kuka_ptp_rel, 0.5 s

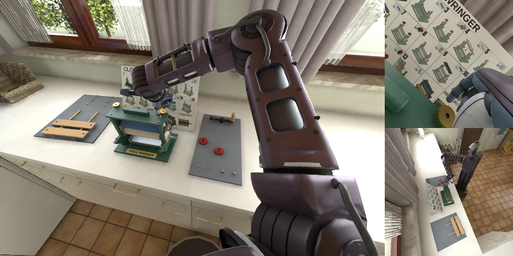R joints 121 27 -127 99 77 -74 109, 562 -136 210, 0 1 -100, 80 -61 -1, 29, tips 13 10 104, 13 68 106, 6 36 62, -8 34 55, -18 33 50. Torso joints 773. Base. Head -28 46. Camera 123 -40 561, 61 -32 -72, -47 -88 0

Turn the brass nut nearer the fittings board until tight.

PTP_REL {A1 -0.03, A2 -0.16, A3 -0.34, A4 0.34, A5 -0.45, A6 -0.47, A7 0.50}
GRIP(29.6)
